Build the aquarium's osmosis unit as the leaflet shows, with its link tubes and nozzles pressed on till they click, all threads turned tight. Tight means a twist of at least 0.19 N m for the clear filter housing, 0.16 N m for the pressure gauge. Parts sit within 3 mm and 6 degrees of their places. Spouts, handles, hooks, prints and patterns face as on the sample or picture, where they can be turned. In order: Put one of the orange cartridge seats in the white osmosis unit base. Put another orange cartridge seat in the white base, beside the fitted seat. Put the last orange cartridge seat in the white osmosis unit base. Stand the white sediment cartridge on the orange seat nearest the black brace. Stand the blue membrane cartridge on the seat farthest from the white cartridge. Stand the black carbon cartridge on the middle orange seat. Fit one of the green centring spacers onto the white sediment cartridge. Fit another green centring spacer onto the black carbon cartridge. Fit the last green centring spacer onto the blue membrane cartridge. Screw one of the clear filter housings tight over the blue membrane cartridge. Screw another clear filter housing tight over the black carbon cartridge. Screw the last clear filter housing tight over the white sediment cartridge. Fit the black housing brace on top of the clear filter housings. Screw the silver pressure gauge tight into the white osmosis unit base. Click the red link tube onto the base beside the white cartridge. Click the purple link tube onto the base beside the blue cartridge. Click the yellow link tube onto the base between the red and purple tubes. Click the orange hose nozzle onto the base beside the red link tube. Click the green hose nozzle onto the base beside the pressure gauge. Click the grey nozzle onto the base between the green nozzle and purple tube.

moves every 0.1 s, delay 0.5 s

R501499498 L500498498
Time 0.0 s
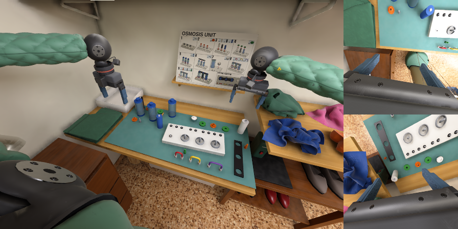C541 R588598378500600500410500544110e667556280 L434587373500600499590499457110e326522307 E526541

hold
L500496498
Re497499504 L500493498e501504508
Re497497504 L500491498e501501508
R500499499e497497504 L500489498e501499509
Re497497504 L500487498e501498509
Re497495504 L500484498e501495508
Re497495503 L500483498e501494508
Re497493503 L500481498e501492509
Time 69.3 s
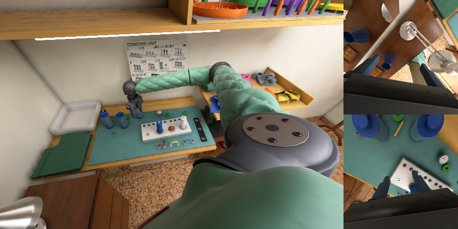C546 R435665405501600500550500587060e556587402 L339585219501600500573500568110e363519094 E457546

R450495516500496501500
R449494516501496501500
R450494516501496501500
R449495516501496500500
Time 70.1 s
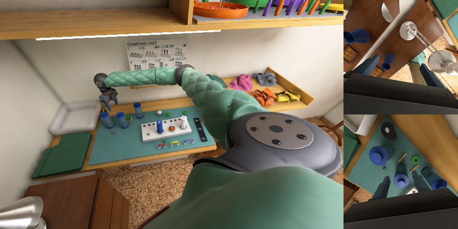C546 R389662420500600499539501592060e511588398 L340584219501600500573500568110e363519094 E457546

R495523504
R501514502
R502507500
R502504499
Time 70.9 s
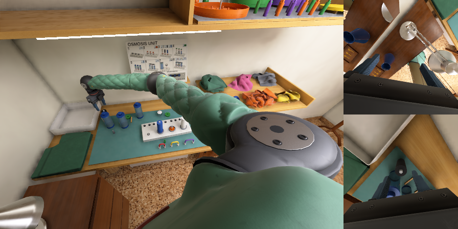C546 R366673427500600500535500594060e485592387 L341584219501600500573500568110e364519094 E457546

hold
hold
hold
R503498500
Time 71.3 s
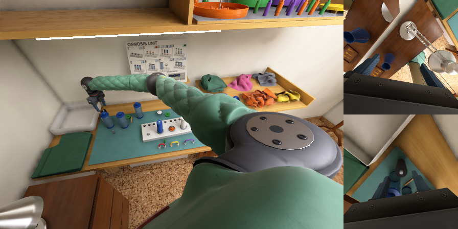C546 R366674427500600500535500594060e485592387 L340584219501600500573499568110e364519094 E457546

hold
hold
R501498499
hold
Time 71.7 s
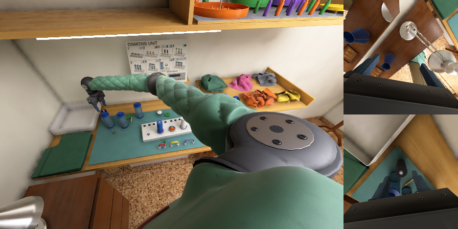C546 R366674427500600500535500594060e485592387 L340584219501600500573499568110e364519094 E457546

R502503500
R503511500
R503520500
R502524500
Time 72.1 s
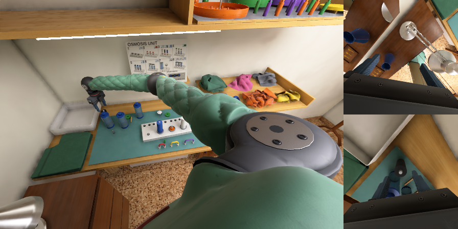C546 R366674427500600500535500594060e485592387 L340584219501600500573499568110e364519094 E457546

R502522499
R502516499
R502509499
R502503500
R502500500
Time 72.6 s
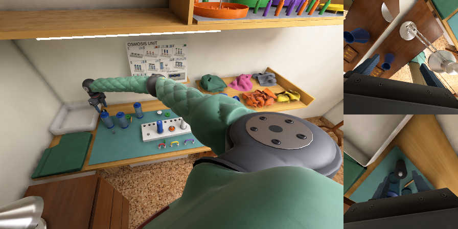C546 R366680427500600500535500594060e483596385 L340584219501600500573499568110e364519094 E457546

hold
R501499499500500500472
hold
hold
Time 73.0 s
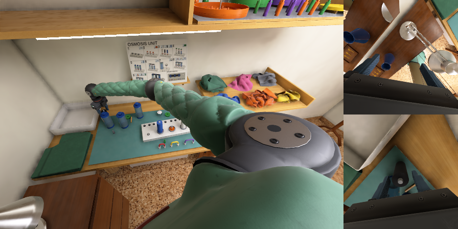C546 R367687427500600500535500594060e482598384 L340584219501600500573499568110e364519094 E457546

hold
hold
hold
R502487500500500500490
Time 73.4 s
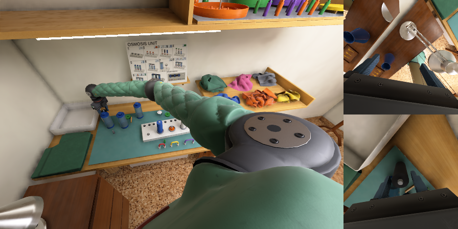C546 R366688427500600500535500594039e482599383 L340584219501600500573499568110e364519094 E457546

R502475500
R502459500
R504449498
R508442499
R513443497
